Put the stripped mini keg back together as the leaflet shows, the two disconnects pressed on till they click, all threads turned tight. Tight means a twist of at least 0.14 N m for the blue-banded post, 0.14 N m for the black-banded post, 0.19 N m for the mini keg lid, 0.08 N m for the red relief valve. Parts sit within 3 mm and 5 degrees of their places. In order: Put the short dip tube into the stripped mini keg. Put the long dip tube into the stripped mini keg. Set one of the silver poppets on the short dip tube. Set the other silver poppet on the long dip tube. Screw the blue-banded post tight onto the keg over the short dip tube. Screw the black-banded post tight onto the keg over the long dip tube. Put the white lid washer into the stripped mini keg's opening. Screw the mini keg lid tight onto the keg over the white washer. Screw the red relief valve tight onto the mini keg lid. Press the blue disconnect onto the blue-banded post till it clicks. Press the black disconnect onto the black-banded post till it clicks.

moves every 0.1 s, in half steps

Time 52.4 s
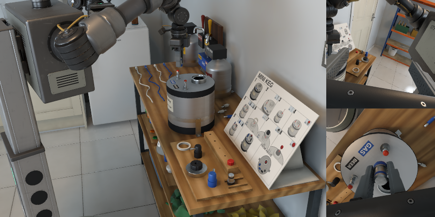C527 R517640634500600500532500595024e502548575 L444587652547511413413493452110e364624705

R497500503500496500500
R500500498
hold
R500502502
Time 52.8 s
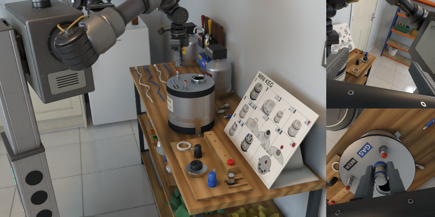C527 R517640634500600500530500595024e502549576 L444587652547511413413493452110e364624705

R496510509
R490518516
R491522514
R496522509502500500500
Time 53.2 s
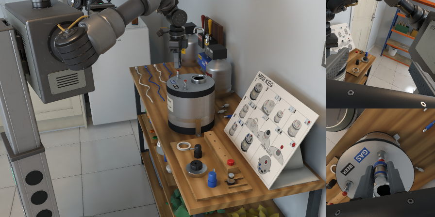C527 R515643637500600500530500595024e500552579 L444587652547511413413493452110e364624705

R499520504
R500522500
R500530498
R500540500
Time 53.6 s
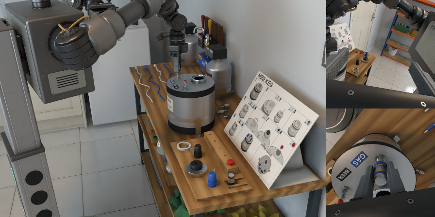C527 R515648637499600500530500595024e501555579 L444587652547511413413493452110e364624705

R500536500e507536506
R500526500
R500512498
hold
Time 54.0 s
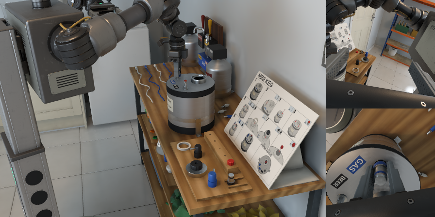C527 R515654637500600500530500595024e502560580 L444587652547511413413493452110e364624705

hold
hold
R500504498500522500500
R502504498500550500500
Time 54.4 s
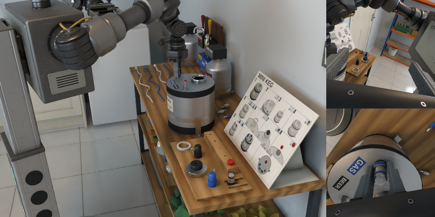C527 R515654637500600500540500592024e502561580 L444587652547511413413493452110e364624705

R502504500500580500500
R502504500500602500500
R502504500500612500500
R502504500500616500500
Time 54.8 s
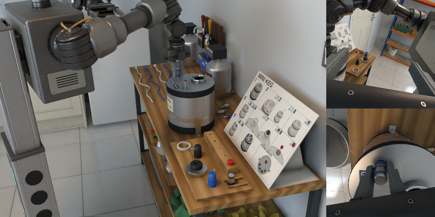C527 R515654637500600501591500542024e504565579 L444587652547511413413493452110e364624705

R502504498500614500500
R502504498500614500500e500508502
R502504498500616502500
R502504498500616502500e500502500
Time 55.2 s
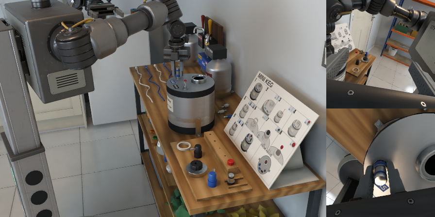C527 R515654637500600501596500472024e504568579 L444587652547511413413493452110e364624705

R502502498500616502500e495500505
R502502498500616502500e498496502
R502502498500616502500e500498500
R502502498500614500500e497504503
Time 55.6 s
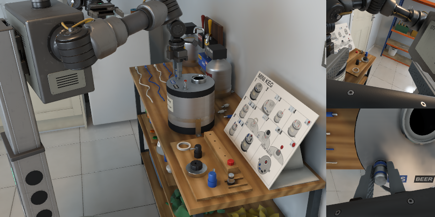C527 R515654637500600501535500406024e504568579 L444587652547511413413493452110e364624705

R502502498500614500500e497504503
R502502498500616502500e498498502
R502502498500616502500e500500500
R502502498500614500500e497504503
